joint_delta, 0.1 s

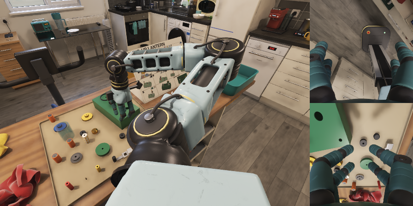R joints 72 129 -78 128 -79 78 45, 244 -486 138, 6 6 -100, -70 72 0, 25, tips 19 -21 131, 19 21 131, -19 21 131, -19 -21 131. L joints 125 68 -94 129 -61 103 -26, 328 227 282, 0 0 -100, 0 -100 0, 112, tips 19 66 131, 19 -66 131, -19 -66 131, -19 66 131. Torso joints 737. Base. Head -83 41. Camera 61 -84 565, 9 -75 -66, -99 -12 0

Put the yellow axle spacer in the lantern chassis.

R493408518576486487497499i500500500m500500500r500500500 L500500500499501501500500 B500500500
